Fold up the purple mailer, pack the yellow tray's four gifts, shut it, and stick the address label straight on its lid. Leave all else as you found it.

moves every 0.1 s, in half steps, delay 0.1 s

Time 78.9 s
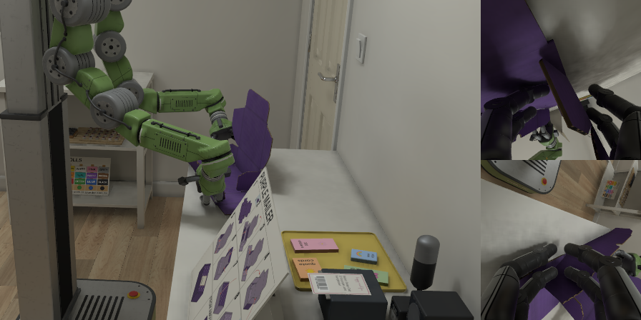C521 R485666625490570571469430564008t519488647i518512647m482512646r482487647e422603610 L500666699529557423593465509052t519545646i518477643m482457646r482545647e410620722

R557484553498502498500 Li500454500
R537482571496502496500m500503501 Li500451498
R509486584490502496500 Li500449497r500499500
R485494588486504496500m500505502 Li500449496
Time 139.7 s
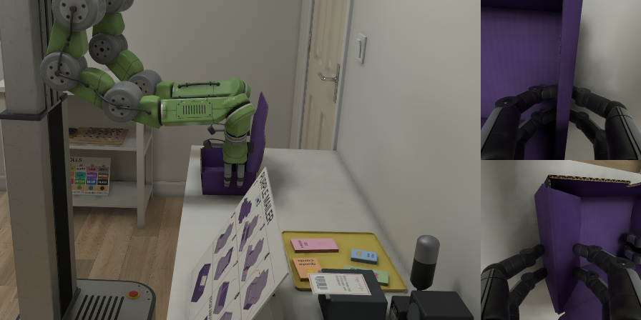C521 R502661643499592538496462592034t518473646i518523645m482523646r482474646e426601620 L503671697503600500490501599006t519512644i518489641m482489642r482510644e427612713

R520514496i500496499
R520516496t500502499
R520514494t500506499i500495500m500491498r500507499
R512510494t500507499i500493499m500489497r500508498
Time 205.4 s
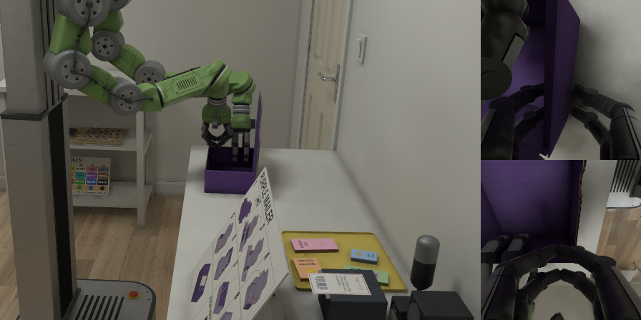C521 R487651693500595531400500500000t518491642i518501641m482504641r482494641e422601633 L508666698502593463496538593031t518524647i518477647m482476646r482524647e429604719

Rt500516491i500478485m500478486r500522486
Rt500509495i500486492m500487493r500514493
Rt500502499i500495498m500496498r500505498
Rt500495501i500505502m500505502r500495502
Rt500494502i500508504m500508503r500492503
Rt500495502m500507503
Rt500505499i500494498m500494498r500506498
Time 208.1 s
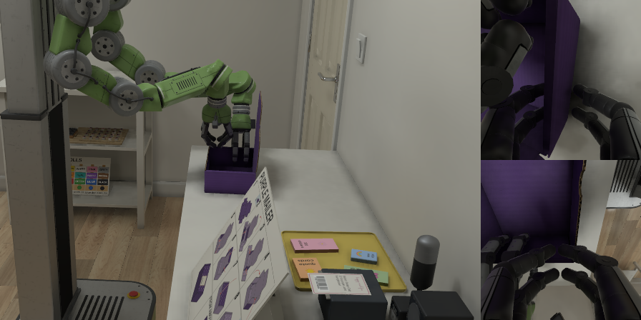C521 R487651693500595531400500500004t518485644i518506644m482509644r482488644e422601633 L508666698502593463496538593031t518524647i518477647m482476646r482524647e429604719

Rt500522489i500470480m500471482r500530482
Rt500530482i500461468m500461470r500540471
Rt500524485i500469474m500469476r500532477
Rt500517490i500477483m500477485r500524485
Rt500510494i500485490m500485491r500515492
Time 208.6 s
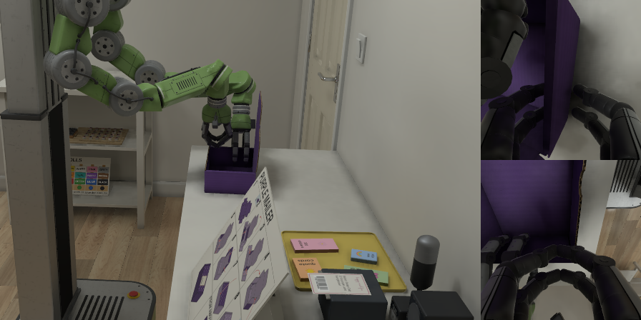C521 R487651693500595531400500500000t518491642i518501642m482504641r482494641e422601633 L508666698502593463496538593031t518524647i518477647m482476646r482524647e429604719

Rt500503498i500493496m500494497r500506497
Rt500496501i500503501m500503502r500497502
Rt500493503i500508504m500508504r500492504
Rt500494502
Rt500507497i500491495m500491495r500509495
Rt500523488i500471480m500471481r500529481
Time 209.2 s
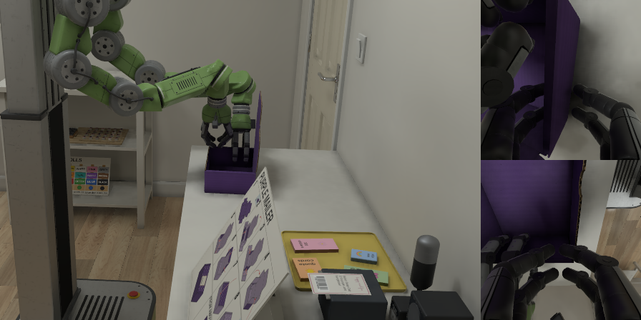C521 R487651693500595531400500500006t518484644i518507645m482510644r482488644e422601633 L508666698502593463496538593031t518524647i518477647m482476646r482524647e429604719

Rt500530481i500462468m500461469r500539470
Rt500522487i500471477m500470478r500530479
Rt500515491i500478485m500478486r500522487
Rt500509495i500487492m500487493r500513493
Rt500502499i500495498m500496498r500504498
Rt500495502i500505503m500505503r500495503
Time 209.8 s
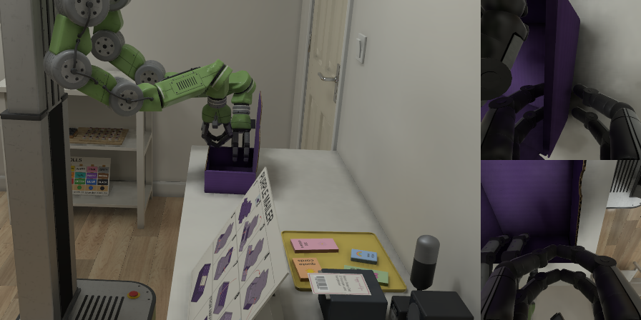C521 R487651693500595531400500500000t518490642i518501641m482504641r482494641e422601633 L508666698502593463496538593031t518524647i518477647m482476646r482524647e429604719

Rt500493503i500508505m500508504r500492504
Rt500495502i500507504
Rt500505498i500494497m500494497r500506497
Rt500521490i500473482m500473484r500527484
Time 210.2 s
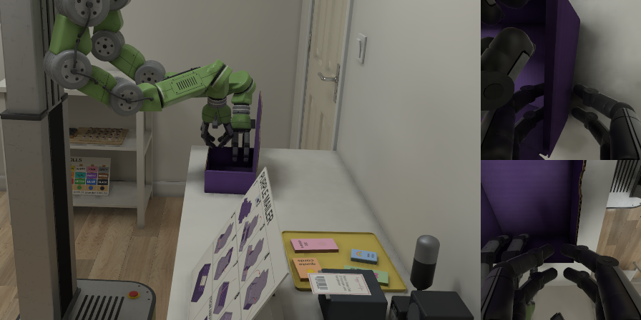C521 R487651693500595531400500500007t518484644i518507645m482511644r482487645e422601633 L508666698502593463496538593031t518524647i518477647m482476646r482524647e429604719

Rt500531481i500461467m500461469r500540470
Rt500523486i500470476m500470478r500531478
Rt500516491i500478485m500478486r500522487
Rt500509495i500486492m500487493r500514493
Rt500502499i500495498m500496499r500505499
Rt500495502i500505503m500505503r500495503
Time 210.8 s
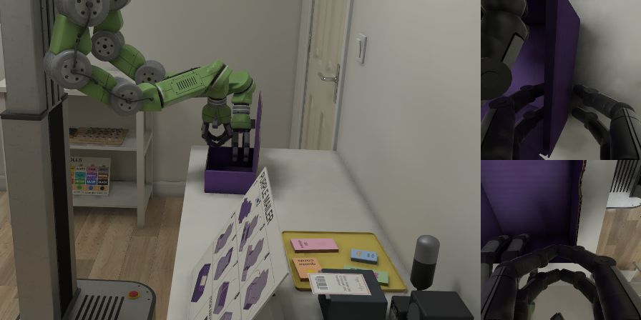C521 R487651693500595531400500500000t518490642i518501641m482504641r482494641e422601633 L508666698502593463496538593031t518524647i518477647m482476646r482524647e429604719

Rt500493502i500508504m500508503r500492503
hold
Rt500505498i500494497m500494497r500506497
Rt500521490i500473482m500473484r500527484
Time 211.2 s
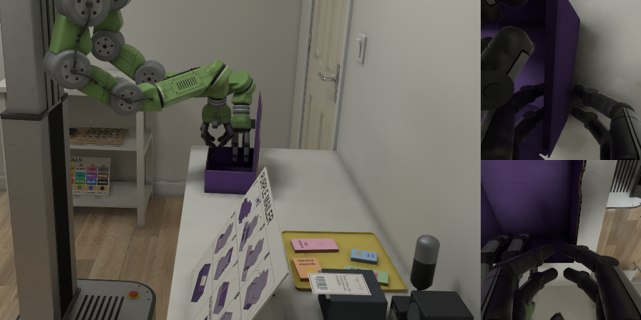C521 R487651693500595531400500500007t518484644i518507645m482511644r482487644e422601633 L508666698502593463496538593031t518524647i518477647m482476646r482524647e429604719

Rt500531482i500461468m500460470r500540471
Rt500523486i500470476m500470478r500531478
Rt500516491i500478485m500478486r500522486
Rt500509496i500486492m500487493r500514493
Rt500502499i500495498m500496498r500505498
Rt500495502i500504503m500505503r500495503
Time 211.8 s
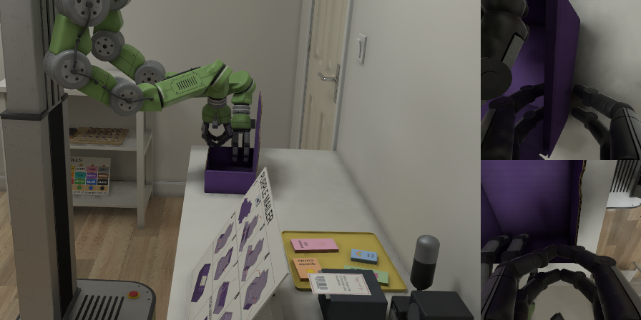C521 R487651693500595531400500500000t518491642i518501642m482504641r482494641e422601633 L508666698502593463496538593031t518524647i518477647m482476646r482524647e429604719

Rt500493502i500508503m500508503r500492503
Ri500507503m500507503r500493503
Rt500505498i500494497m500494497r500506497
Rt500521490i500473483m500473484r500527484
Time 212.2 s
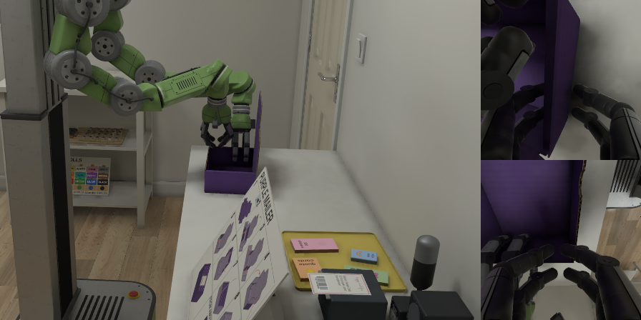C521 R487651693500595531400500500007t518484644i518507645m482511644r482487644e422601633 L508666698502593463496538593031t518524647i518477647m482476646r482524647e429604719

Rt500531482i500461468m500460470r500540471
Rt500524485i500469474m500468476r500532477
Rt500517490i500476483m500477485r500524485
Rt500510494i500484490m500485491r500515491
Rt500503498i500493496m500494497r500506497
Rt500496501i500503502m500503502r500497502
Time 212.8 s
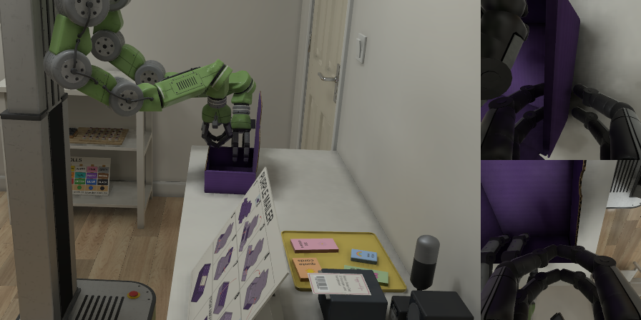C521 R487651693500595531400500500000t518490642i518501641m482504641r482494641e422601633 L508666698502593463496538593031t518524647i518477647m482476646r482524647e429604719

Rt500493502i500508504m500508504r500492504
hold
Rt500502500i500498499m500498499r500502499
Rt500518492i500477486m500477487r500524487
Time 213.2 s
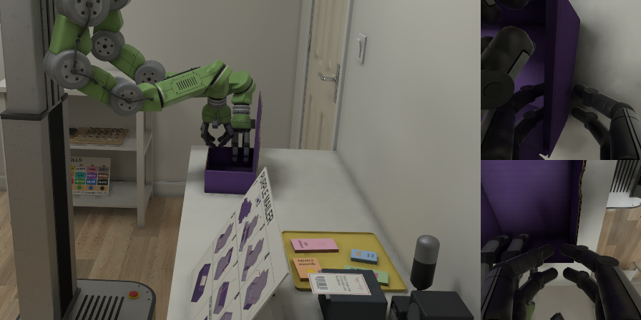C521 R487651693500595531400500500007t518484644i518507645m482511644r482487645e422601633 L508666698502593463496538593031t518524647i518477647m482476646r482524647e429604719

Rt500529483i500463470m500462472r500538472
Ri500468474m500468475r500533476
Rt500517490i500477483m500476484r500524484
Rt500510495i500485491m500485491r500516492
Rt500504498i500494497m500494497r500507497
Rt500497502i500503502m500503502r500497502
Rt500493502i500508504m500508503r500492503
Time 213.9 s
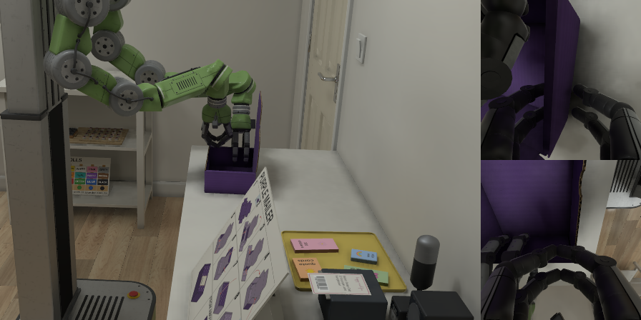C521 R487651693500595531400500500000t518490642i518501641m482505641r482494642e422601633 L508666698502593463496538593031t518524647i518477647m482476646r482524647e429604719

Rt500494502m500507503
Rt500502500i500498500m500498500r500502500
Rt500518492i500477486m500477487r500523487
Rt500529483i500462470m500462472r500538473
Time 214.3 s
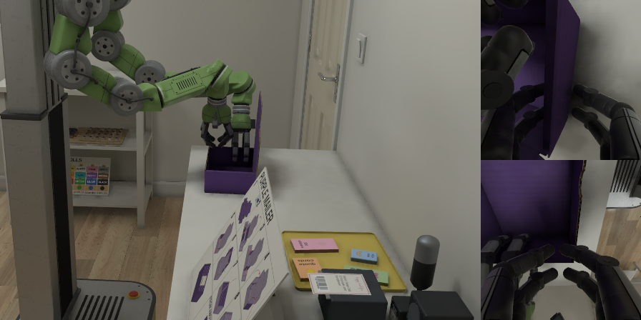C521 R487651693500595531400500500002t518487644i518505644m482508643r482490643e422601633 L508666698502593463496538593031t518524647i518477647m482476646r482524647e429604719

Ri500468474m500468475r500533476
Rt500517490i500476483m500476484r500524485
R500492492498506502500t500512493i500482488m500482489r500518489
R504480474496518506500t500492501i500506501m500505501r500496501
R507472460492530508500t500467504i500539507m500536506r500466506
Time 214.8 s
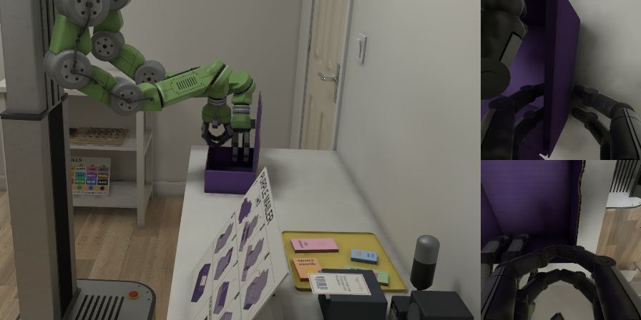C521 R487650693500595530400500501000t518491642i518501641m482504641r482494641e422601633 L508666698502593463496538593031t518524647i518477647m482476646r482524647e429604719

R507470456490534508500t500457504i500553506m500549505r500453505
R507472454490534508500t500468502i500543503m500540503r500461503
R509474450490534508500t500487500i500521499m500520500r500481500
R509480444490534508500t500499500i500505499m500505500 Lt500495500i500505500m500505500r500495500
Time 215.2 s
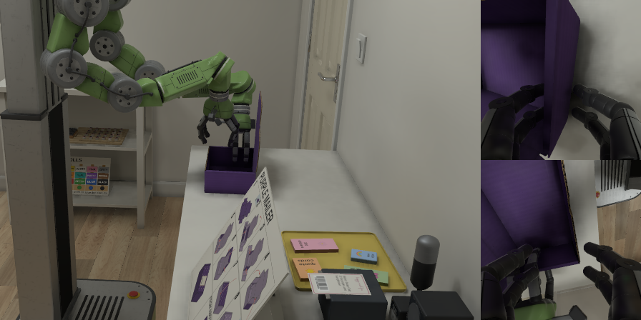C521 R489644684501597525403495525078t518451646i518545648m482545647r482454647e422597632 L508666698502593462496538593031t518524647i518477647m482476646r482524647e429604719

R509484438492534508500r500500499
R507490430492534508500t500502500i500499500m500498500r500501500 Lt500495500i500505500r500495500
R509494422492536508500r500502500 Lt500495500i500505500m500505500r500495500
R509498418492536506500i500498499 Lt500495500i500505500m500505500r500495500
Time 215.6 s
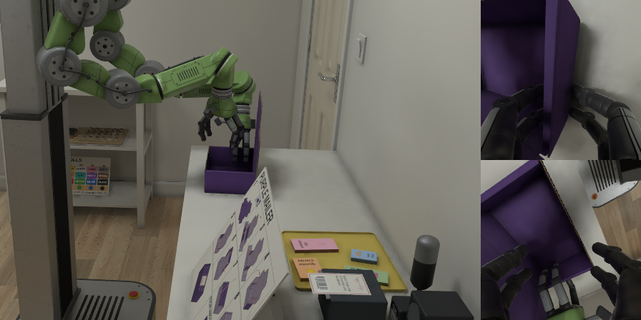C521 R491641670501598519413491549084t518450646i518550647m482550647r482450647e421594629 L508666698502593462496538593022t518519647i518481647m482481646r482519647e429604719

R509500418492534506500t500501501m500499500 Lt500495500i500505500m500505500r500495500
R509500418492534504500m500499500r500501500e498500484 Lt500494500i500505500m500505500r500494500
R509500418492536504500t500501500r500501500e500500486 Lt500494500i500505500m500505500r500494500
R509500416492536504500m500499500e502500486 Lt500500499i500505500m500500499r500494500
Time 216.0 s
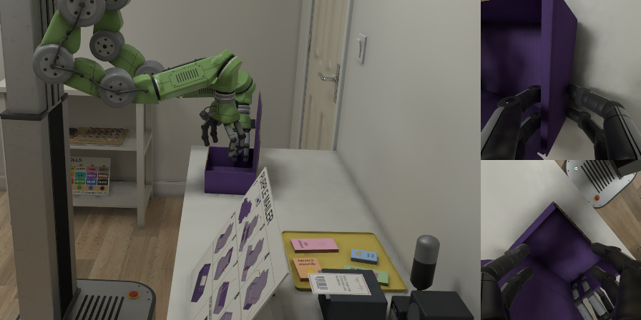C521 R493641653500599514429490570080t518451647i518548646m482549647r482451647e420593625 L508666698502593463496538593011t518513647i518487647m482485647r482514647e429605719

R511500416492534504500t500501500i500499500m500498500r500502500 Lt500501499i500501500r500494500
R515502414492534504500t500501500 Lt500495498i500504498m500505498r500496498
R517502414492536502500r500501500 Lt500491498i500509496m500511497r500492496
R519504412492532502500 Lt500488496i500515493m500516495r500487493
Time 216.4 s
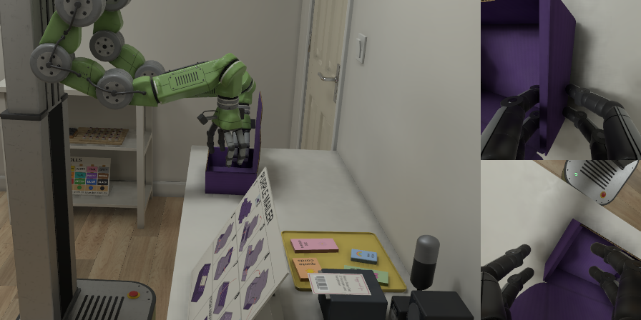C521 R496641634500600509450492586079t518453647i518548646m482548647r482453647e420593622 L508666698502593463496537593009t518512646i518487647m482485646r482510648e429605719

R523504410492522500500 Li500515493m500516494r500486493
R525504406494516500500
R528504404496512500500 Li500516493r500487494
R532506403496510500500 Li500515494
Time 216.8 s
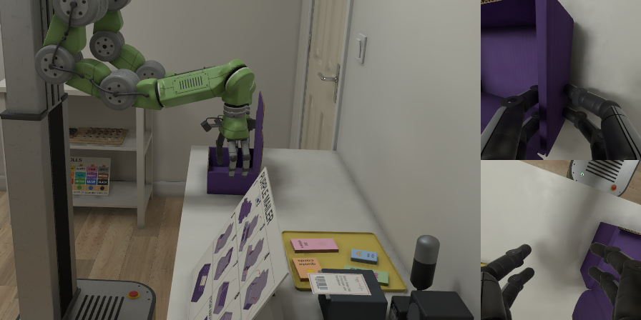C521 R501642615500600505467495594078t518453647i518547646m482547647r482453647e425592618 L508666698502593463496537593006t518510647i518488647m482487647r482509646e429605719

R536506401496510498500
R536506399496512498500
R536508399494512498500
R536508399494510498500
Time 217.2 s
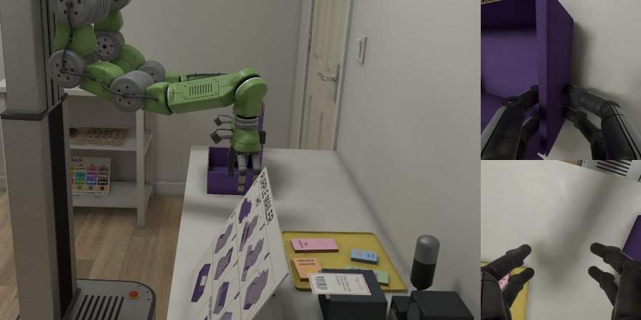C521 R509644593500600503476497597078t518453647i518547646m482547647r482453647e434591611 L508666698502593463496537593006t518510647i518488647m482487647r482509646e429605719

R536506399496510498500
R531504418496510498500
R515500460
R504498492
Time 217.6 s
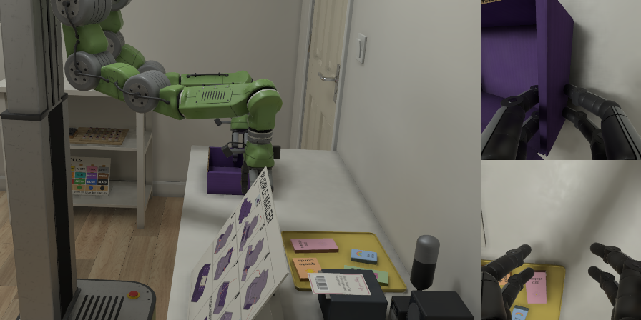C521 R516646572499600501484499599078t518453647i518547646m482547647r482453647e445588601 L508666698502593463496537593006t518510647i518488647m482487647r482509646e429605719

hold
hold
Li500515493r500488495
hold
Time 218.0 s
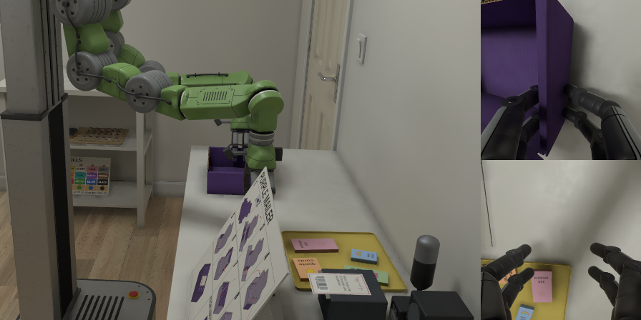C521 R517646571500600500484500599078t518453647i518547646m482547647r482453647e445588601 L507666698502593463496537593006t518510647i518488647m482487647r482509646e429605719

R498498502
R498498504
hold
hold
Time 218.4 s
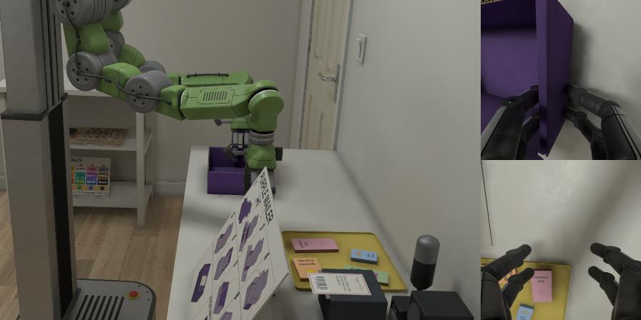C521 R517646571500600500484500599078t518453647i518547646m482547647r482453647e445588601 L508666698502593463496537593006t518510647i518488647m482487646r482509647e429605719

L498498502
hold
B506498501
B517495503
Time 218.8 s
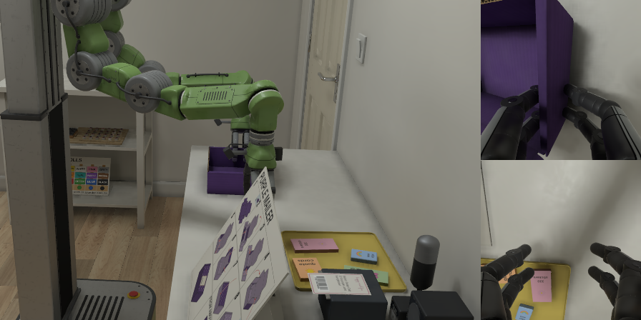C521 R517646572500600500484500599078t518453647i518547646m482547647r482453647e445588601 L508666698502593463496537593006t518510647i518488647m482487647r482509647e429605719

B529492505
L508502498 B539490506
B545488507
B546488507
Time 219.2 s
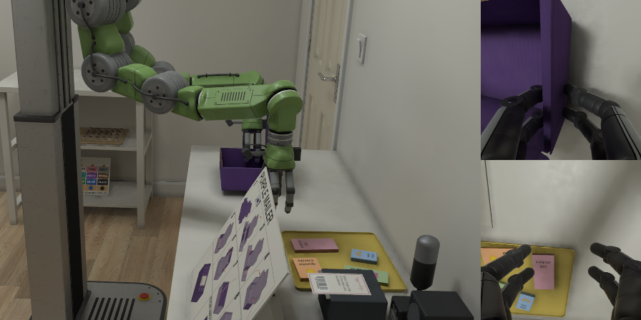C521 R531646570501600500483500598078t518453647i518547646m482547647r482453647e457588599 L520666697503593463495537593005t518509646i518488647m482488646r482509646e440605717

L498500500 B541489507
Lt500490496i500514494r500489496 B534491506
B523494504
B510497501
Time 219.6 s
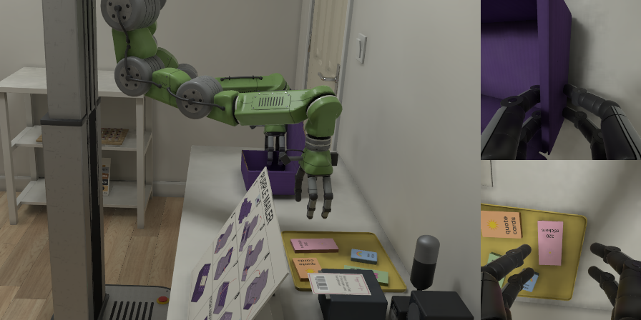C521 R551647568500600500481500598078t518453647i518547646m482547647r482453647e476588596 L537667695502593463493537593005t518509646i518488647m482488646r482509646e456605713

hold
hold
Lm500515493
hold
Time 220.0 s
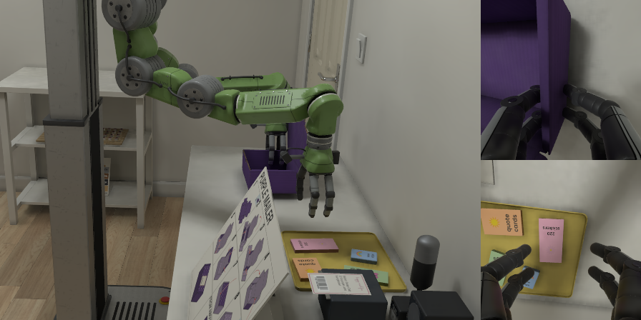C521 R550645568501600500481500598078t518453647i518547646m482547647r482453647e478588595 L537666695503593463493537593005t518509646i518488647m482488646r482509646e458605713

hold
hold
hold
hold
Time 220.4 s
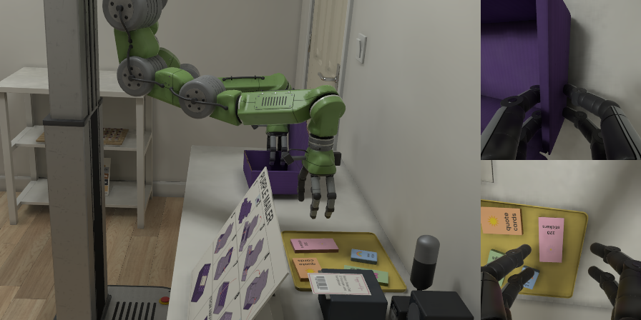C521 R552646568500600500481500598078t518453647i518547646m482547647r482453647e479588595 L538667694503593463493537593005t518509646i518488647m482488646r482509647e459605713

L494496502498500500500
hold
R502504496500504500500 L500500500500500500500t500495498i500508497m500509497r500494498
R508512482500510500500 Lt500499500i500501500m500501500r500499500
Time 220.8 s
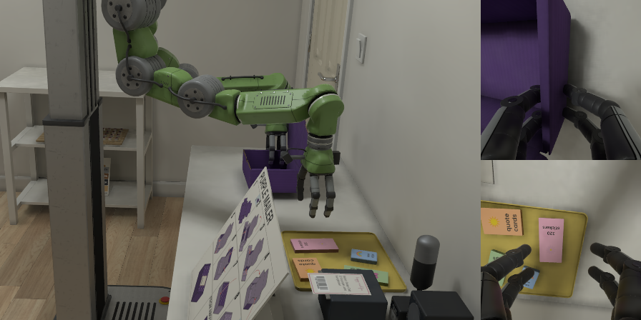C521 R551646568500600500481500598078t518453647i518547646m482547647r482453647e479588595 L537666695503593463493538592005t518509646i518488647m482488646r482509647e459605713

R510520474500512500500 Lt500501500i500499500m500499500r500501500
R506526476500512500500 Lt500502500i500499500m500499500r500502500
R502530484498510500500 Lt500502500i500499499m500499499r500502500
R500534492 Lt500503500i500498499m500498499r500503500
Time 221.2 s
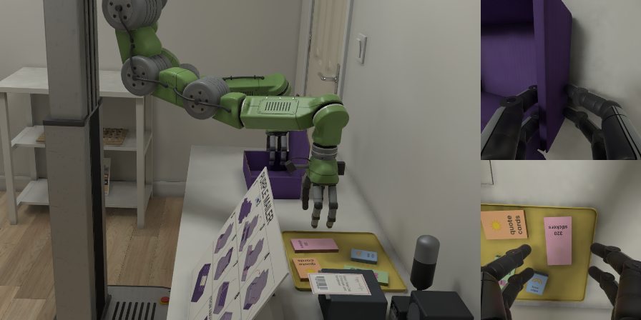C521 R553651563500600500489500599078t518453647i518547646m482547647r482453647e481588592 L538666694503593463493537593010t518511647i518485648m482485647r482511647e459605713

R498530498 L498486506t500509500i500493499m500492499r500509500
R498516502 L498460512t500511500i500491499m500490500r500512500
L494438516502500500500i500493500m500492500r500509500
L490430516504498500500i500497500m500497500
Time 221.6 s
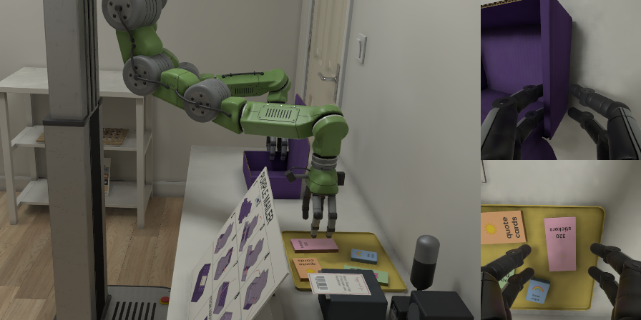C521 R554656562500600500491500600078t518453647i518547646m482547647r482453647e482590592 L538661696503593463493537593027t518521647i518478647m482477647r482520647e459603713

L482432520512498498500m500501500
L471440529522496496500
L471452545524494498500
L481466568516496502500
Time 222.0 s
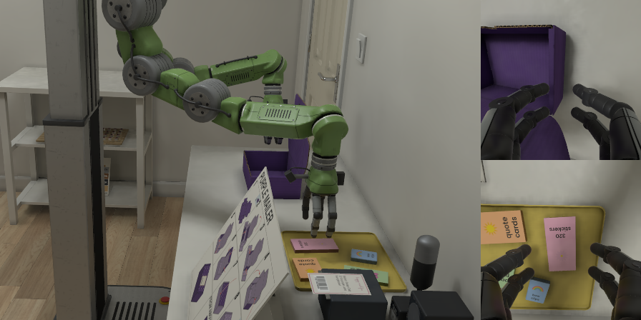C521 R553656562500600500491500600078t518453647i518547646m482547647r482453647e482590592 L534648701506596474491527596031t518523647i518477647m482477647r482523647e454600713

L492476588512500504500
L498482598510500504500
L500484600510500504500
L498484602510500504500
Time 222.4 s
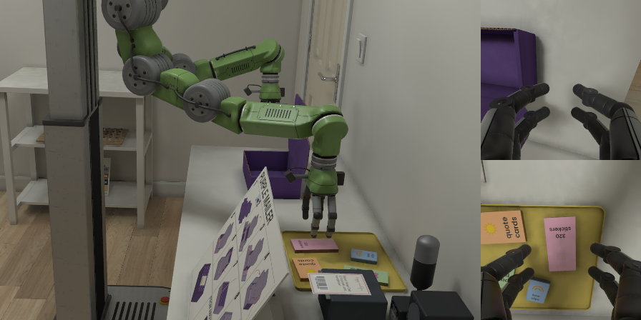C521 R554656563500600500491500600078t518453647i518547646m482547647r482453647e482590592 L532643720504598482489519598031t518523647i518477647m482477647r482523647e455597716

L498482602510500504500
L498482600510500504500
L498486582510500502500
L497492544
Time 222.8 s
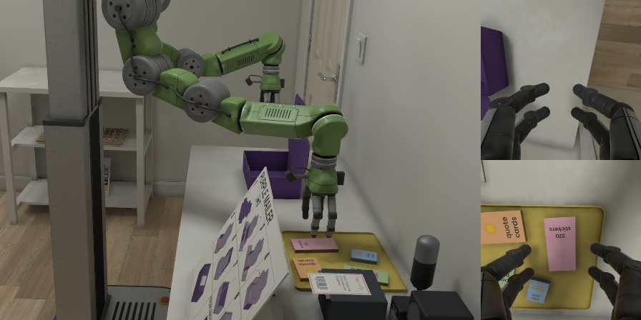C521 R553656563500600500491500600078t518453647i518547646m482547647r482453647e482590592 L532639741501599488489512599031t518523647i518477647m482477647r482523647e460593722

hold
hold
hold
hold
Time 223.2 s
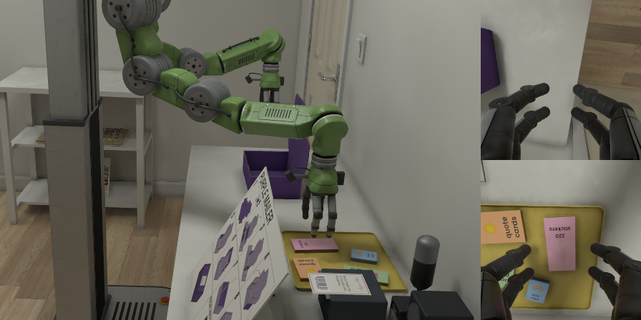C521 R554656563500600500491500600078t518453647i518547646m482547647r482453647e482590592 L532639744501599490489510599031t518523647i518477647m482477647r482523647e461593723

R500536500
R500568500500498500500
R498568500
R500546500
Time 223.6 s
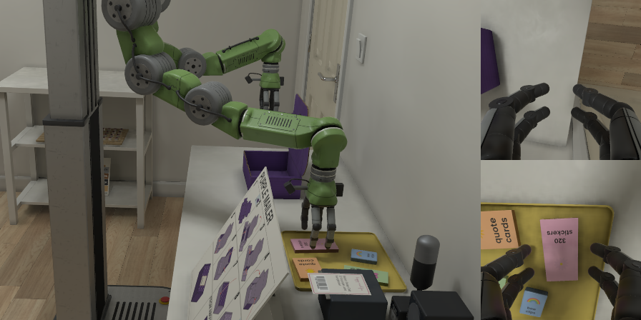C521 R554666563499600500490500599078t518453647i518547646m482547647r482453647e483592592 L532639744502599490489510599031t518523647i518477647m482477647r482523647e461593723

R498524500
hold
hold
Rt500501500i500497500m500497500r500503500
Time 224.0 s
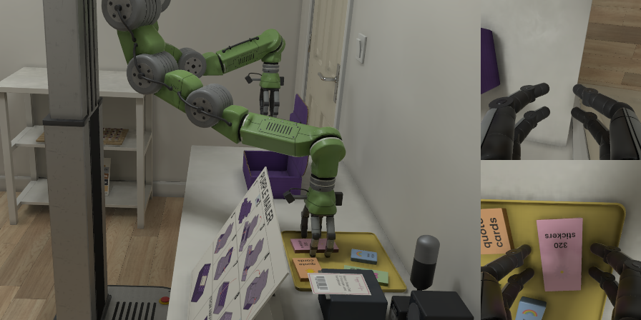C521 R554670562500600500490500599078t518453647i518547646m482547647r482453647e484593591 L532639744502599490489510599031t518523647i518477647m482477647r482523647e461593723

R496502502500500500500t500507500i500491500m500492500r500508500 L500500500
Rt500511500i500488500m500488500r500512500
Rt500510500i500488500m500488500r500512500
Rt500511500i500488500m500488500r500512500
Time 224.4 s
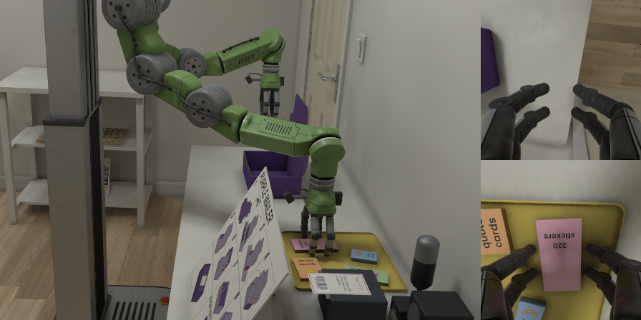C521 R554670563500600500490500599061t518461647i518539646m482540647r482460647e483593591 L532639744501599490489510599031t518523647i518477647m482477647r482523647e461593723

Rt500504500i500497500m500496500r500504500
Rt500510498i500485497m500485497r500514497
Rt500524493i500466489m500466489r500533489
Rt500536485i500450476m500450476r500548477
R498502500t500536485r500548477
hold
Rt500534486
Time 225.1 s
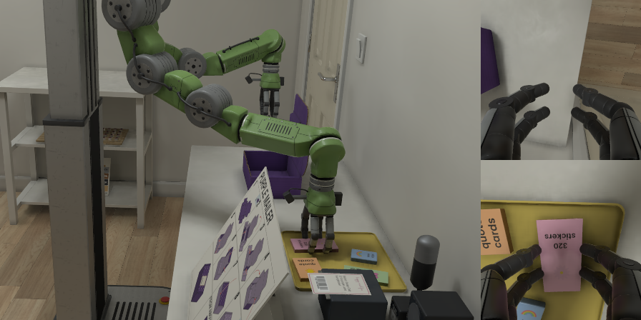C521 R554670563500600500490500599049t518468646i518533646m482533646r482468646e483593591 L532639744502599490489510599031t518523647i518477647m482477647r482523647e461593723

Ri500451476
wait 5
R498494500
R496460502
R496422508
R487414528
R479430550
